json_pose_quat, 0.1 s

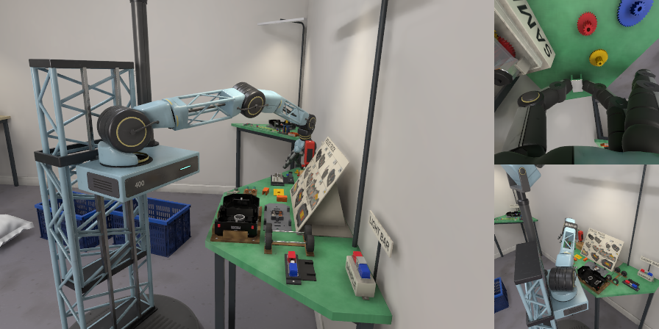R 312 988 30, -4 31 -95, -99 -10 1, 14, tips 0 -19 175, 30 109 170, 0 19 178, -30 114 165. Camera 914 -709 545, -48 83 -28, 86 50 2
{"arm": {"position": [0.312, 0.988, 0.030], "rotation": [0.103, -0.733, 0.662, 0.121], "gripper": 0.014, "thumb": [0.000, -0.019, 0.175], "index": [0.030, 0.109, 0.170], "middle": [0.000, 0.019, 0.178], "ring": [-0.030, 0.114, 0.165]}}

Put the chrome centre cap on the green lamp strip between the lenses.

{"arm": {"position": [0.313, 0.986, 0.043], "gripper": 0.000, "thumb": [0.000, -0.002, 0.167], "index": [0.030, 0.109, 0.169], "middle": [0.000, -0.010, 0.165], "ring": [-0.030, 0.106, 0.171]}}
